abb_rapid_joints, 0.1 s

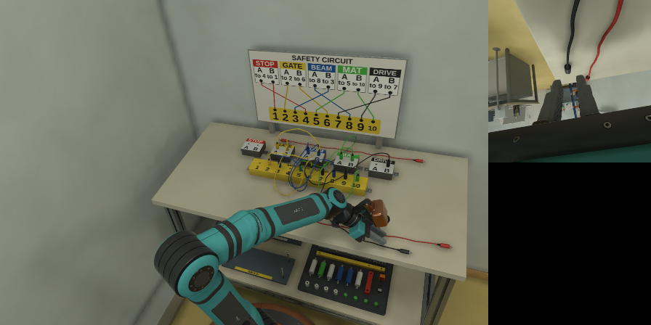R joints 26 -18 136 -60 47 93, 417 -330 60, 11 -76 -64, 99 15 0, 21. Base. Camera -440 -353 1150, 66 38 -66, 39 -91 -14
MoveAbsJ [25.9,-17.8,135.6,-59.7,47.1,92.6], vmax, fine, tool0;
g_MoveTo 20.5;
Set_base [0.0,0.0,0.0];

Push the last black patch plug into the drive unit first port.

MoveAbsJ [26.9,-14.8,134.0,-60.4,49.7,97.1], vmax, fine, tool0;
Set_base [0.1,0.1,0.0];
